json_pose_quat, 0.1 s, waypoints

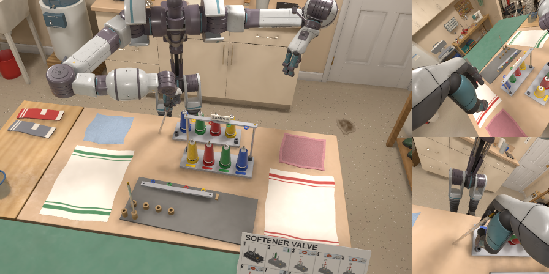R 311 -58 155, 5 -16 -99, -82 55 -13, 1, tips 24 43 133, 27 74 135, 9 54 93. L 524 454 505, 0 0 -100, -77 64 0, 46, tips 21 -25 153, 34 -91 155, 9 -91 154. Base. Camera 1786 -71 1372, -71 9 -69, 12 99 1
{"right": {"position": [0.311, -0.058, 0.155], "rotation": [0.016, 0.465, -0.881, 0.083], "gripper": 0.001, "thumb": [0.024, 0.043, 0.133], "index": [0.027, 0.074, 0.135], "middle": [0.009, 0.054, 0.093]}, "left": {"position": [0.524, 0.454, 0.505], "rotation": [0.001, 0.425, -0.905, 0.000], "gripper": 0.046, "thumb": [0.021, -0.025, 0.153], "index": [0.034, -0.091, 0.155], "middle": [0.009, -0.091, 0.154]}, "base": [0.000, 0.000, 0.000]}

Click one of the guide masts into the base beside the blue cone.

{"right": {"position": [0.327, -0.061, 0.156], "rotation": [0.058, 0.469, -0.880, 0.056]}, "left": {"rotation": [0.003, 0.423, -0.906, 0.002], "index": [0.034, -0.091, 0.154]}, "base": [0.000, 0.001, 0.000]}
